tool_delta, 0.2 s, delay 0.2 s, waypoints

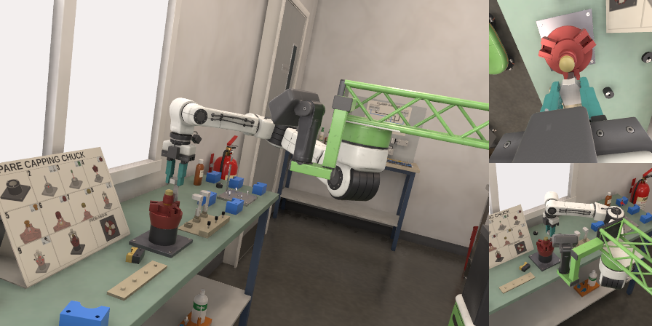R -164 356 1284, 1 100 0, -95 1 32, 30. Base. Camera 564, 3 20 98, 99 -17 0

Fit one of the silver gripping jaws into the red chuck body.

R500500501499500500511 B500500499
